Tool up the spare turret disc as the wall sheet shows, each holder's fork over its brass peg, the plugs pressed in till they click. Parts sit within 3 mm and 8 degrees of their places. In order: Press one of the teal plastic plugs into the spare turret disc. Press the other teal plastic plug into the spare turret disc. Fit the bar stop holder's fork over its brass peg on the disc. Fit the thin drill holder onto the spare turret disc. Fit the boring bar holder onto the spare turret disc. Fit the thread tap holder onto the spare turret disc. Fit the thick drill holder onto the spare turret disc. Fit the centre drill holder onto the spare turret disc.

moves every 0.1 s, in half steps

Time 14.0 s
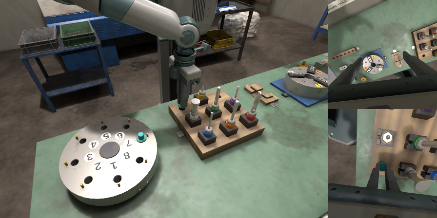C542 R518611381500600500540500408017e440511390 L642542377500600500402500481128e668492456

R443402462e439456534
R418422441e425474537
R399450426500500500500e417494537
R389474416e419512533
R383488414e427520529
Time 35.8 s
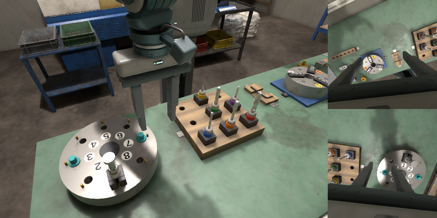C542 R501575324499600500408499460060e448499391 L642542377500600500402500481128e668492456

R625500575e562480498
R625508575
R621520573
R610544566
R594568558
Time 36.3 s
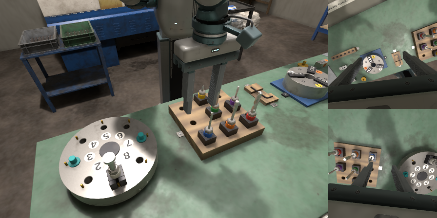C542 R526578338499600500408499460060e461496391 L642542377500600500402500481128e668492456

R567594541
R537616525
R516628513e525566475
R504632506e517566479
R500616504
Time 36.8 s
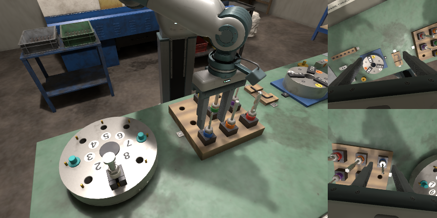C542 R536601343499600501408500460060e467506386 L642542377500600500402500481128e668492456

R498590504
R498558504
R496530502
hold
hold
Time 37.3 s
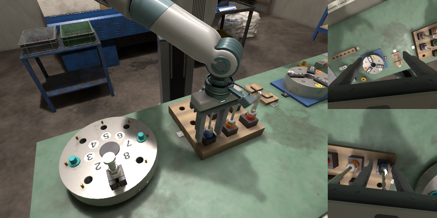C542 R536614343499600500408500460060e469513384 L642542377500600500402500481128e668492457

hold
hold
hold
hold
R496500500
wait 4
